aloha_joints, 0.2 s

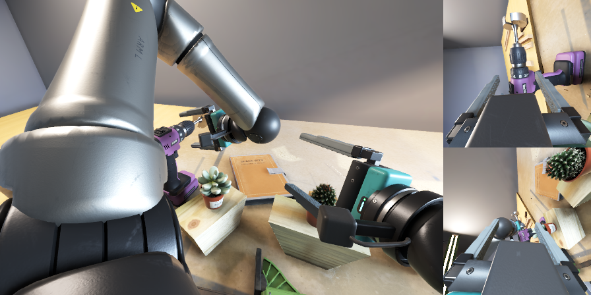R joints 59 11 -64 127 -142 55 -43, 306 233 286, 26 93 -25, -34 -15 -93, 80. L joints -22 130 -7 124 71 -104 65, 230 530 245, -29 89 -34, 16 -31 -94, 80. Torso joints 386. Camera 57 77 478, 44 73 -52, 86 -52 0
[-0.389, 2.277, -0.122, 2.160, 1.237, -1.823, 1.134, 1.00, 1.023, 0.193, -1.116, 2.215, -2.482, 0.956, -0.748, 1.00, 0.386]

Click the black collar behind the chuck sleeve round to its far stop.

[-0.334, 2.351, -0.053, 2.169, 1.346, -1.863, 1.085, 1.00, 1.023, 0.193, -1.116, 2.215, -2.482, 0.956, -0.748, 1.00, 0.387]
